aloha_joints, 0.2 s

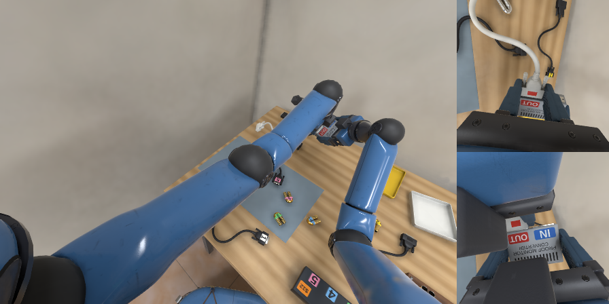R joints 16 33 99 28 -88 -65, 709 -288 181, 71 28 -65, 66 -58 47, 89. L joints -37 72 31 -5 -74 -92, 715 -237 187, 43 -22 -88, 67 -58 47, 39. Torso joints 565. Base. Camera 108 11 688, 65 10 -75, 15 -99 0
[-0.643, 1.248, 0.548, -0.086, -1.300, -1.613, 0.41, 0.278, 0.569, 1.724, 0.482, -1.543, -1.141, 0.95, 0.565, 0.000, 0.000, 0.000]

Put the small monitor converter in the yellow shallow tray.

[-0.641, 1.242, 0.564, -0.094, -1.310, -1.619, 0.00, 0.280, 0.568, 1.728, 0.487, -1.545, -1.144, 0.85, 0.565, 0.000, 0.000, 0.000]
